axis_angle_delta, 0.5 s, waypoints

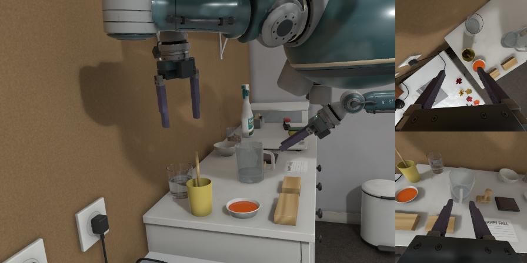R 309 -62 121, 58 58 -57, 71 -71 1, 40. L 240 296 269, 10 -4 -99, 24 -97 7, 80. Camera -457 563 393, 90 -39 -21, -42 -91 -8

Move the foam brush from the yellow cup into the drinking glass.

right position: 0.0 0.0 4.2
left position: 0.0 0.0 4.2
